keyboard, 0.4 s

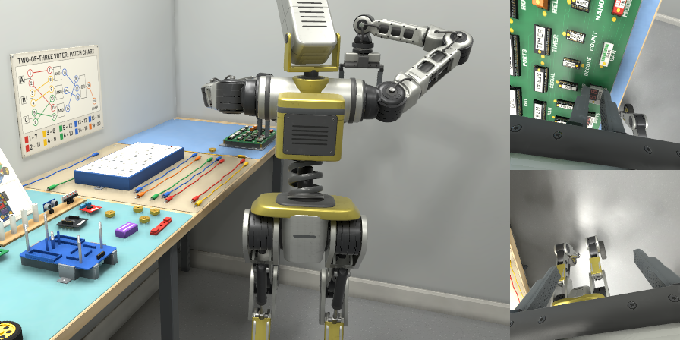R 351 268 1741, 1 100 0, 100 -1 -8, 110. L 44 496 2031, 0 100 1, 95 0 -31, 17. Base. Camera 536, 1 30 95, 100 -2 0

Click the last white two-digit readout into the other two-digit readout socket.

L> a1 r11 x17
